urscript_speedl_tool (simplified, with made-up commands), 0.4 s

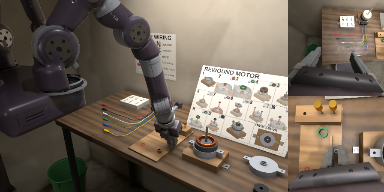R 89 543 841, 20 91 37, 87 1 -49, 16. L -375 278 1151, 39 87 31, 64 -1 -77, 94. Base. Camera 571, -2 37 93, 100 5 0

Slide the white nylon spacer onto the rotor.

right: speedl(in_tool([0.013, 0.006, -0.027, -0.01, 0.00, 0.02]), a=5)
right: rq_move(235)
left: speedl(in_tool([0.000, 0.000, 0.000, 0.00, 0.00, 0.00]), a=5)
left: rq_move(0)
set_base([0.000, 0.000, 0.000])
